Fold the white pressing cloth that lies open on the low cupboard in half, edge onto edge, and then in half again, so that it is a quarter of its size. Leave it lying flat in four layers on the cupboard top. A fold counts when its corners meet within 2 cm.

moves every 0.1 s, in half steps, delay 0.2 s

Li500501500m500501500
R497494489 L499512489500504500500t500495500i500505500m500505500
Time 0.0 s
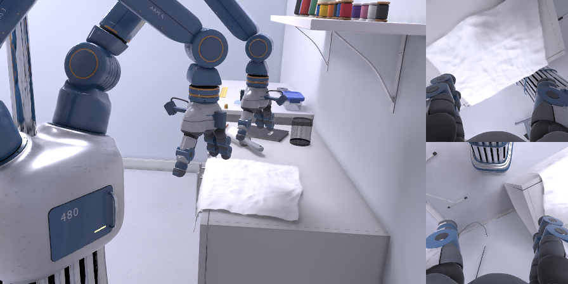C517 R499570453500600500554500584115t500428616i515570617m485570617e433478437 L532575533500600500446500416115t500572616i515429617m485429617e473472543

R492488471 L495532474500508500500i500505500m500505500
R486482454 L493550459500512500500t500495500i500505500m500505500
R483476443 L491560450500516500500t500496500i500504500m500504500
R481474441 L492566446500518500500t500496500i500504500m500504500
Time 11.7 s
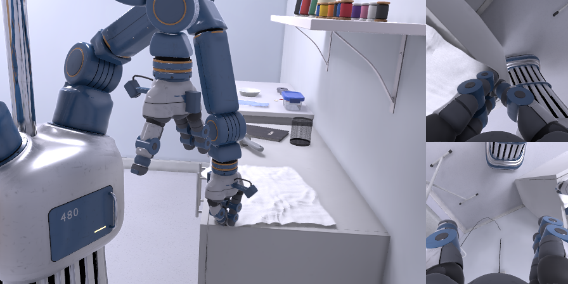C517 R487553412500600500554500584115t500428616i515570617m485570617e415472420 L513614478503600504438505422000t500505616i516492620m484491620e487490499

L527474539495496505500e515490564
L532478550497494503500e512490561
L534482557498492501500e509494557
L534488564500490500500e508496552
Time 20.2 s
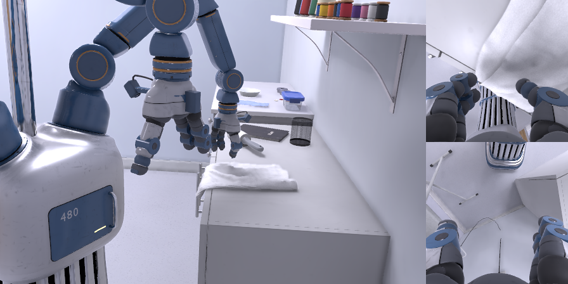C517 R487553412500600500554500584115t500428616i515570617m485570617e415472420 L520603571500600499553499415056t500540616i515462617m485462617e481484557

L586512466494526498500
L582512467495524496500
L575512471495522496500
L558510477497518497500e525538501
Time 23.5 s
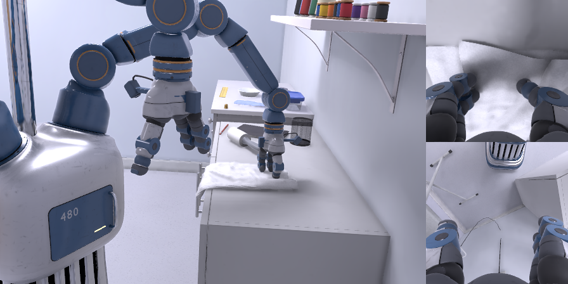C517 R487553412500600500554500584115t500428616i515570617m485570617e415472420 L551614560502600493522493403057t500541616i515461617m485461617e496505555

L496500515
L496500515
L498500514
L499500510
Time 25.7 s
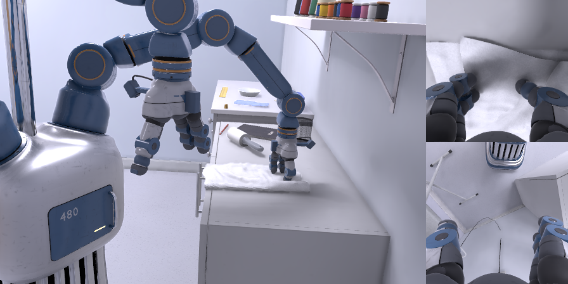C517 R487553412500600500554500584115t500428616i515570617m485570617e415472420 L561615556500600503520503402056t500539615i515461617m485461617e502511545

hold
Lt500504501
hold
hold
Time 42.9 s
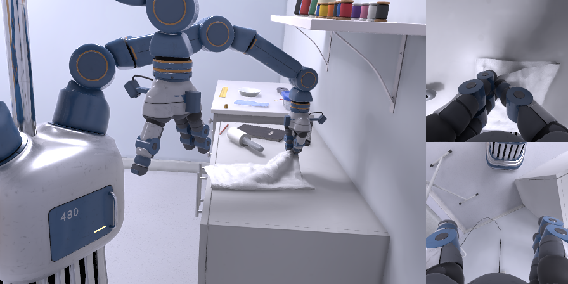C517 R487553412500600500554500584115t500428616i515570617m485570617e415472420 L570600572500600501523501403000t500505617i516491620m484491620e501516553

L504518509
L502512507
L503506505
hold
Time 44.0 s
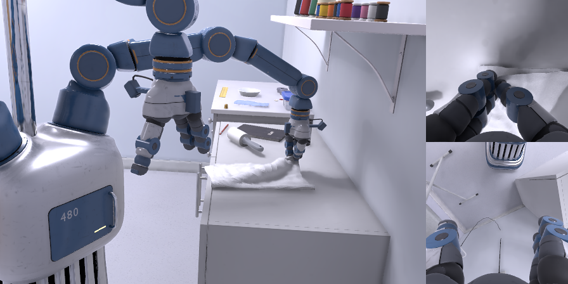C517 R487553412500600500554500584115t500428616i515570617m485570617e415472420 L572605575501600501523501403000t500506617i517491620m484491620e502521554

Lt500526499i499476498
Lt500518498i500483498m500483498
Li500490498m500490498
hold
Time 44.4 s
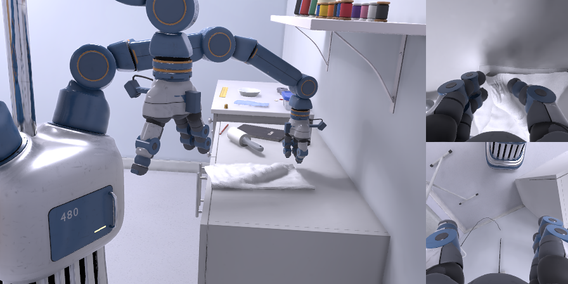C517 R487553412500600500554500584115t500428616i515570617m485570617e415472420 L572605575501600501523501403042t500533617i515468619m484468619e502521554

hold
hold
hold
hold
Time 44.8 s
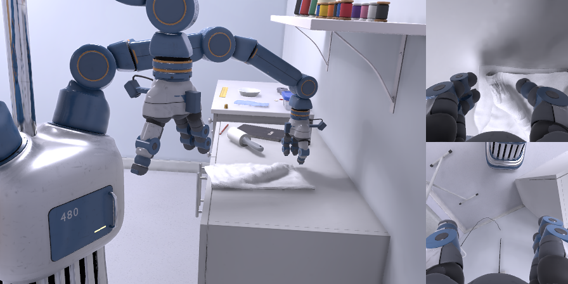C517 R487553412500600500554500584115t500428616i515570617m485570617e415472420 L572605575501600501523501403057t500540616i515461617m484461617e502521554

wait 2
L499500502
L499500504
L496500505
L496498505
L498496506
L498496506
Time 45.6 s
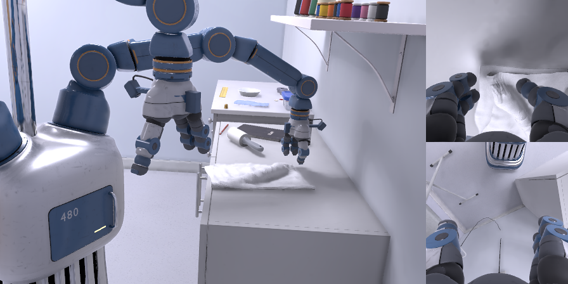C517 R487553412500600500554500584115t500428616i515570617m485570617e415472420 L571605575501600501523501403057t500540616i515461617m484461617e502521554

L495492505
L489486503500498500500
L477482500500494500500
L464482496500488500500e481446509
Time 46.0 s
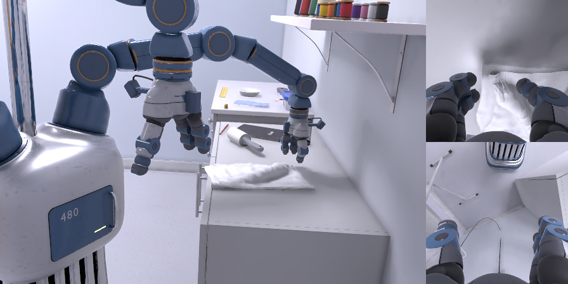C517 R487553412500600500554500584115t500428616i515570617m485570617e415472420 L571604576501600501523501403057t500540616i515461617m484461617e501519555

L454486493499484502500
L448490492498484501500
L450492492498486499500
L460494493500488500500
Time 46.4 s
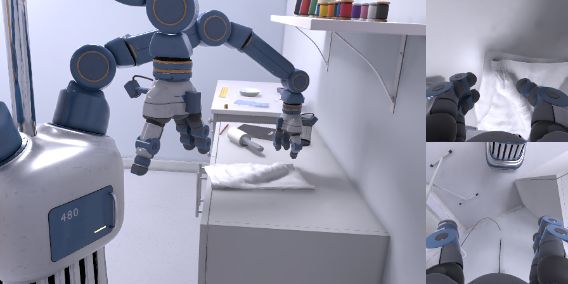C517 R487553412500600500554500584115t500428616i515570617m485570617e415472420 L562601575500600501532500405057t500540616i515461617m484461617e497507556

L476496495499492502500
L490498499
hold
hold
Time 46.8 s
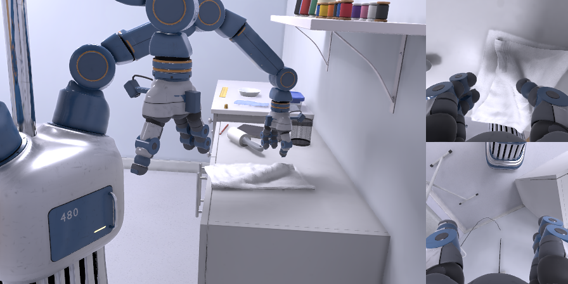C517 R487553412500600500554500584115t500428616i515570617m485570617e415472420 L555600574500600500539500408057t500540616i515461617m484461617e494501556

hold
L500500500500520500500t500506500i500495500m500495500
L500500500500542500500t500511500i500489500m500489500
L500500500500564500500t500516500i500484500m500484500
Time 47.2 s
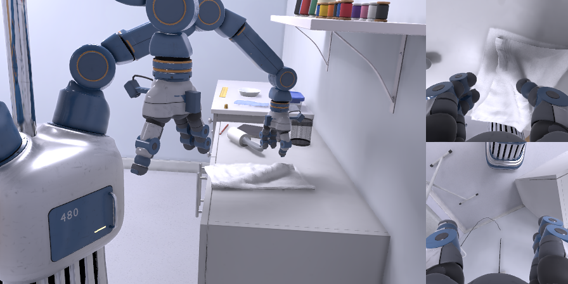C517 R487553412500600500554500584115t500428616i515570617m485570617e415472420 L555600574500600500533500406058t500541616i515460617m484460617e494501556

L500498500501582498500t500518500i500481500m500481500
L500498500501590498500t500519500i500482500m500483500
L500498500500588500500t500516500i500484500m500483500
L499500502499570502500
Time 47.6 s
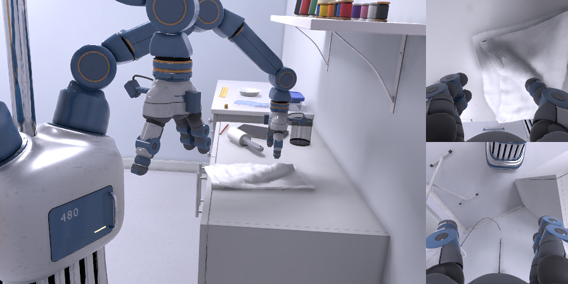C517 R487553412500600500554500584115t500428616i515570617m485570617e415472420 L555600574500600500476500403095t500560617i515442618m484442618e493501559

L499500498500552500500t500506499i500492499m500492499
L494502484500538500500t500503499
L487502472500530500500
L484504462500528500500
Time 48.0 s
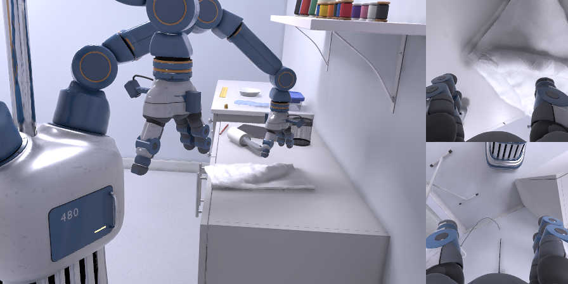C517 R487553412500600500554500584115t500428616i515570617m485570617e415472420 L555600573500600500437500422115t500571616i515430617m484430617e492501561

L481506457500532500500
L479506455500534500500
L479506455500534500500
L480506453500534500500
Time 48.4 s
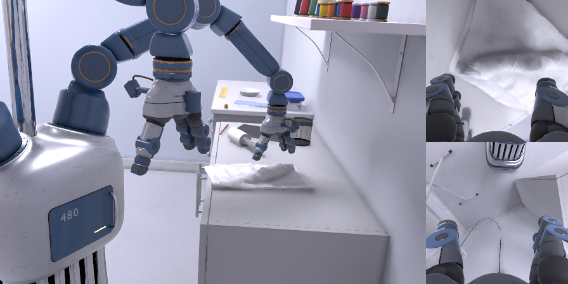C517 R487553412500600500554500584115t500428616i515570617m485570617e415472420 L551601563500600500420500440115t500572616i515429617m484430617e491498559

L482504453500534500500e497490497
L482504453500534500500
L479506455498534501500
L479508455498534501500
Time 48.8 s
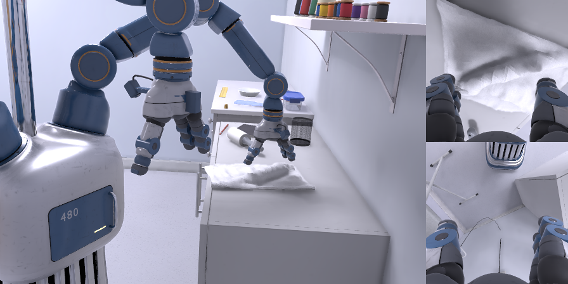C517 R487553412500600500554500584115t500428616i515570617m485570617e415472420 L547602553500600501407501463115t500572616i515429617m484430617e490495557

L481508457500532500500
L483510464500528500500
L489514474500520500500
L494522484500512500500
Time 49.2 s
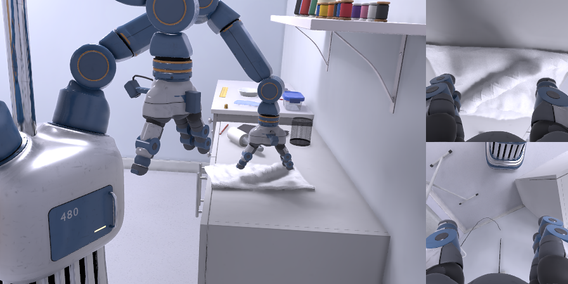C517 R487553412500600500554500584115t500428616i515570617m485570617e415472420 L543604544500600500401500486115t500572616i515429617m484430617e490494555

L496526493
L499528498
L499528502500500500500
L499526502
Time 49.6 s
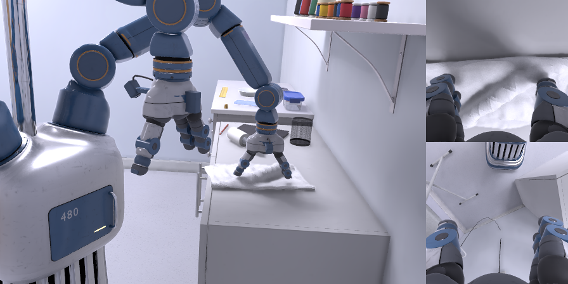C517 R487553412500600500554500584115t500428616i515570617m485570617e415472420 L542610541500600500400500492115t500572616i515429617m484430617e493497554

L500524500
L500520500
L500514500
hold
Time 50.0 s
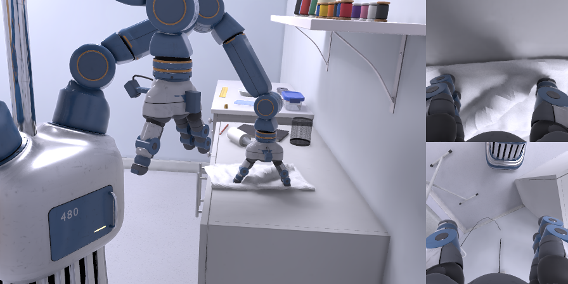C517 R487553412500600500554500584115t500428616i515570617m485570617e415472420 L542615541500600500400500492115t500572616i515429617m484430617e495501553

hold
Lm501500500
Li500501500
L498504499i500501501
L499506489500492500500
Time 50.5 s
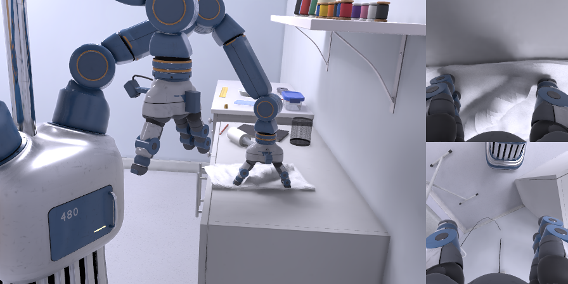C517 R487553412500600500554500584115t500428616i515570617m485570617e415472420 L542616541500600500400500492115t500572615i515429617m485429617e495501553

L498506477500484500500m501501501
L497506468499476502500t500499501
L496506463499472502500
L496506463500468500500i501502501
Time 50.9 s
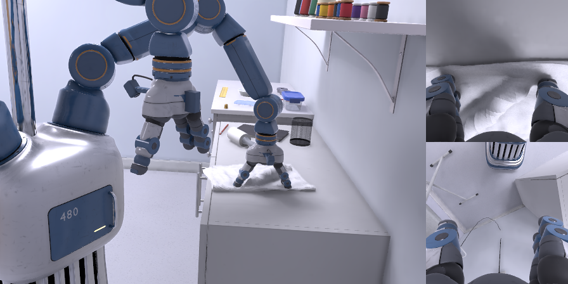C517 R487553412500600500554500584115t500428616i515570617m485570617e415472420 L542616537500600500402500481115t500572615i515428617m485429617e496500550

L494506463500466500500
L493506467499466502500t500499501
L493506473499466502500i501503500
L493506481500466500500i500503500m500502501
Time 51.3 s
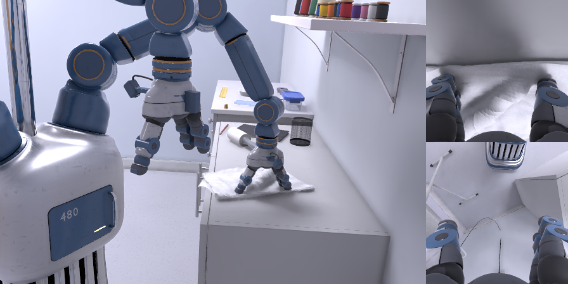C517 R487553412500600500554500584115t500428616i515570617m485570617e415472420 L541616530500600500409500457115t500572616i515429617m485429617e497499543

L493506488500468500500
L495506495500468500500m499502501
L497506497500468500500
L496506499499468502500
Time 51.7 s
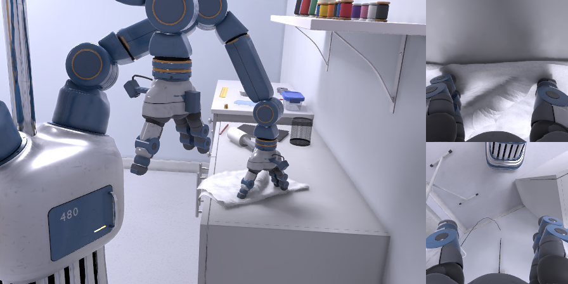C517 R487553412500600500554500584115t500428616i515570617m485570617e415472420 L541616527501600500422501437115t500572615i516431617m486429617e497498539

L494506498499470502500t500498501i499500500m498502500e501502496
L494506498500470500500
L494506498500468500500i499500501
L494506498500468500500i499499501
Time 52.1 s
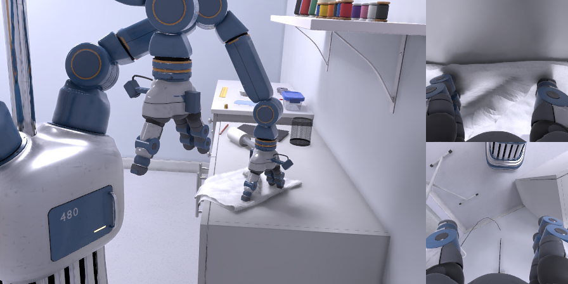C517 R487553412500600500554500584115t500428616i515570617m485570617e415472420 L540616527500600500438500421115t500572615i515431617m485429617e497498538

L494506498500468500500m499502501
L494506500500470500500
L492506500500470500500
L489506501499470502500
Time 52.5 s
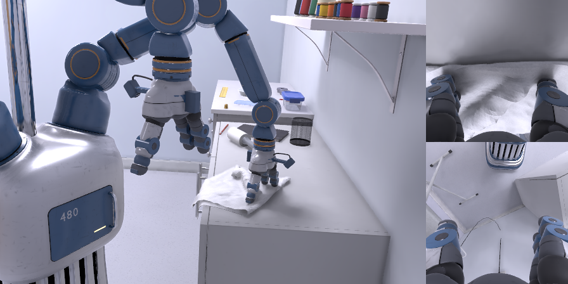C517 R487553412500600500554500584115t500428616i515570617m485570617e415472420 L539616526501600500458500409115t500572615i515428617m484429617e497497535

L487506501499472502500i500502500
L487506501500472500500
L487506501500472500500
L487506501499472502500i500502500
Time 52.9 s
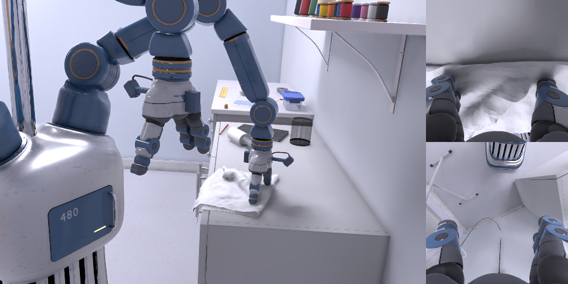C517 R487553412500600500554500584115t500428616i515570617m485570617e415472420 L537616526501600500478500403115t500572616i515429617m484429617e497496533

L489506501499474502500
L491506502500480500500
L492506500500486500500
L494506500500490500500i499501501m500502502
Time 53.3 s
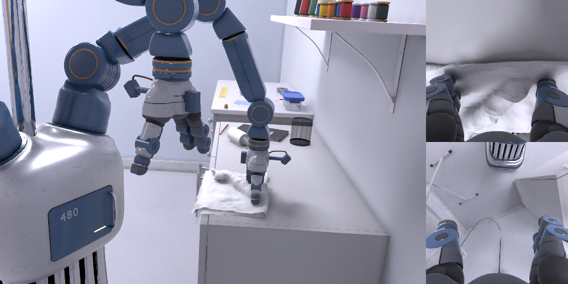C517 R487553412500600500554500584115t500428616i515570617m485570617e415472420 L535616526500600500495500400115t500572616i515430617m485429617e496495532

Li499500501
hold
L498506501499500502500
hold
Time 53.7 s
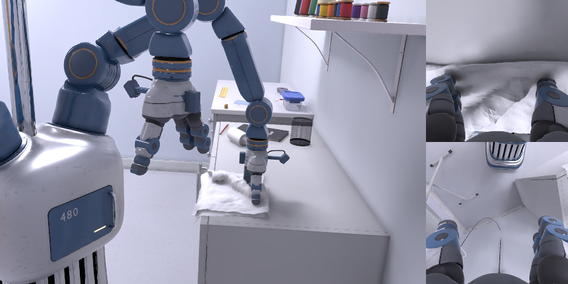C517 R487553412500600500554500584115t500428616i515570617m485570617e415472420 L535616526501600500499500400115t500572616i515430617m485429618e496494531

Lm499503500
hold
L489506501t500498500
L479506500
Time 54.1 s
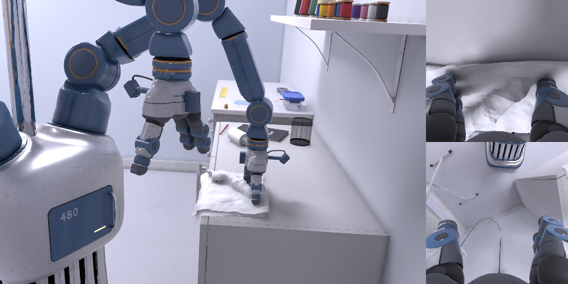C517 R487553412500600500554500584115t500428616i515570617m485570617e415472420 L535616526500600501499501400115t500572616i515430618m485430618e496494531

L470506502m500502500
L466506501i500501500
L466504503t500497502
L466504503t500495502i500501500m500501501
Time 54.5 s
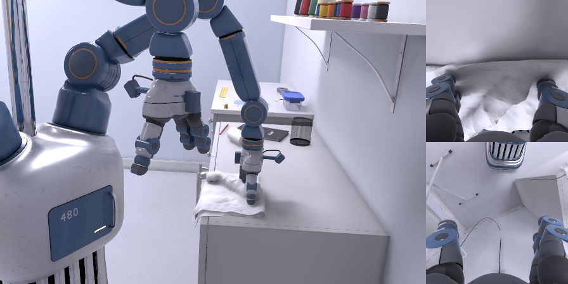C517 R487553412500600500554500584115t500428616i515570617m485570617e415472420 L530616526500600500499500400115t500571615i515429617m485431617e495492531

L464504502t500494503m500500501
L464506502t500493503
L464506502t500493503
L464506502t500493503m499501501
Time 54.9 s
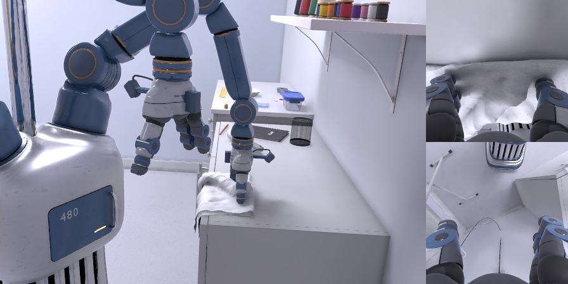C517 R487553412500600500554500584115t500428616i515570617m485570617e415472420 L523616527501600500499500400115t500569617i515430617m485430617e493490531

L466506503
L468506503
L474508503
L481508501
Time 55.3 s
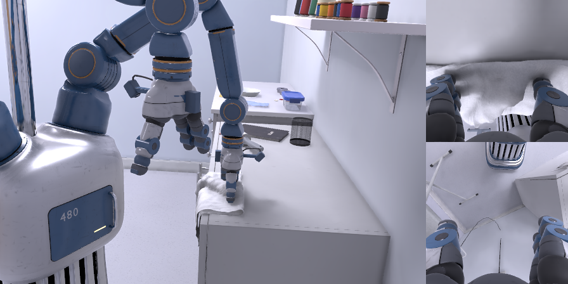C517 R487553412500600500554500584115t500428616i515570617m485570617e415472420 L517615527501600499499499400114t500566618i515430617m485429617e491488531

L487508501
L491508502
hold
hold
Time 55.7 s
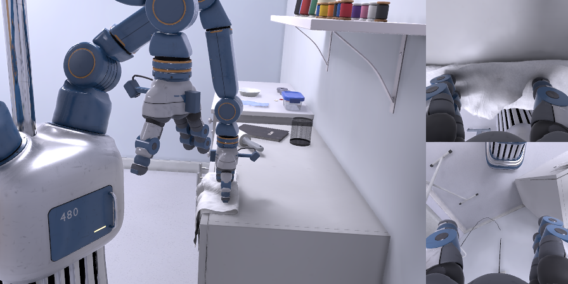C517 R487553412500600500554500584115t500428616i515570617m485570617e415472420 L514615527501600499499499400113t500565618i515430617m485429617e491487531

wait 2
Li500499500
L498508501m499502500
L506508502
L516508500i500501500
L527508499
L534508499m501501500
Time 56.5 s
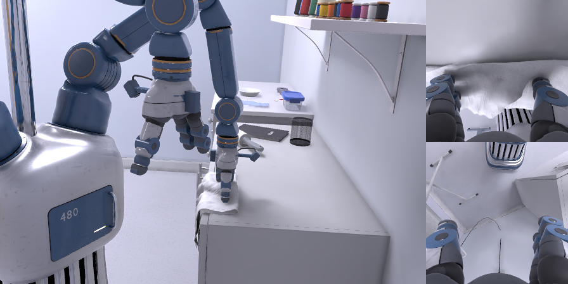C517 R487553412500600500554500584115t500428616i515570617m485570617e415472420 L515615527500600499499499400113t500565618i515428617m484430617e491488531

L535508500e511516499
L535508500i500500501
L535508500m501500501
L535508500
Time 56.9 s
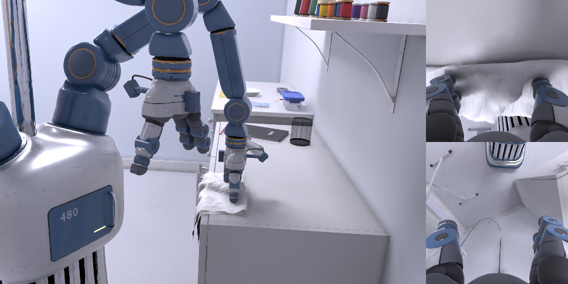C517 R487553412500600500554500584115t500428616i515570617m485570617e415472420 L522615527500600499499499400113t500565618i515429617m484431617e493490533

L536508498i501502501m501500501
L537508496
L538508492i501503501m501501501
L536508489502498501500
